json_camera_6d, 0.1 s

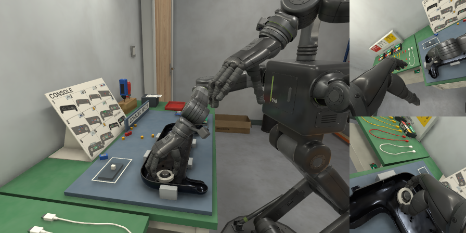R -32 186 667, -1 94 33, -94 10 -33, 48, tips 16 15 124, 24 77 125, 6 78 125, -10 43 56, -22 41 51. L 144 -38 474, -1 95 32, 99 -4 12, 96, tips 15 12 123, 21 -106 124, 4 -106 125, -13 -107 122, -28 -104 102. Base. Camera 428, 1 -95 -32
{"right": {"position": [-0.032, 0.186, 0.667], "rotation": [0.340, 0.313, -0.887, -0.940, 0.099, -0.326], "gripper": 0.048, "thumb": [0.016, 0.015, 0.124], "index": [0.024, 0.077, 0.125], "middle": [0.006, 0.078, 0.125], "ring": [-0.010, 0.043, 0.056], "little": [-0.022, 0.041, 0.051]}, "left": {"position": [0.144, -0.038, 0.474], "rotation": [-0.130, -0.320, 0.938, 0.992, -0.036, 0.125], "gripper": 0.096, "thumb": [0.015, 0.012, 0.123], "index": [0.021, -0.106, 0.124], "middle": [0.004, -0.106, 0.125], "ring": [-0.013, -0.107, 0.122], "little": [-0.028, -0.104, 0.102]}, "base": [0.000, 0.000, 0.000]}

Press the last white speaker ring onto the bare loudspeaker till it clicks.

{"right": {"position": [-0.033, 0.186, 0.669], "rotation": [0.340, 0.313, -0.887, -0.940, 0.099, -0.325], "gripper": 0.033, "thumb": [0.017, 0.036, 0.120], "index": [0.023, 0.066, 0.124], "middle": [0.006, 0.067, 0.123], "ring": [-0.011, 0.043, 0.055], "little": [-0.021, 0.041, 0.051]}, "left": {"position": [0.144, -0.038, 0.474], "rotation": [-0.130, -0.320, 0.939, 0.992, -0.036, 0.125], "gripper": 0.096, "thumb": [0.015, 0.012, 0.123], "index": [0.021, -0.106, 0.124], "middle": [0.004, -0.106, 0.125], "ring": [-0.013, -0.107, 0.122], "little": [-0.028, -0.104, 0.102]}, "base": [0.000, 0.000, 0.000]}
